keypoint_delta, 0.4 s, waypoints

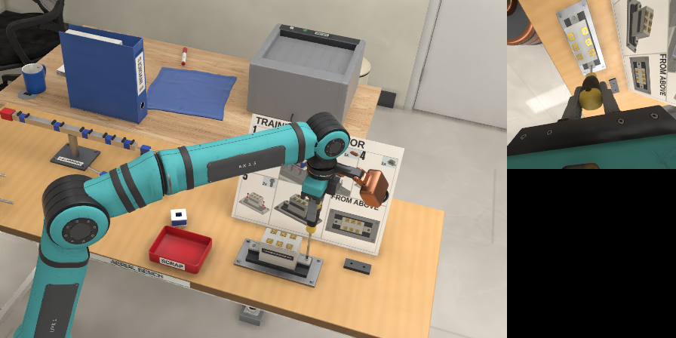R 204 1016 1105, 1 100 0, 43 0 90, 31. Camera 1230, 4 63 78, 100 -6 0

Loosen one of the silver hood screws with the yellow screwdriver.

R501501501544499514451499488
